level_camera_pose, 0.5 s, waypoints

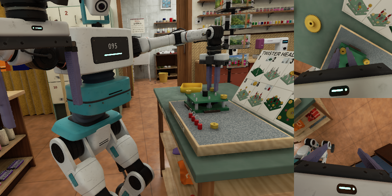R -208 115 361, 0 100 0, -57 0 -82, 128. L 309 230 905, 0 100 0, 65 0 -76, 26. Base. Camera 333, -2 28 96, 100 6 0
R448529340500600500443500418128 L577557476500600500565500424026 B500500500

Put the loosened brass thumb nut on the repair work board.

L577557476500600500599500512000
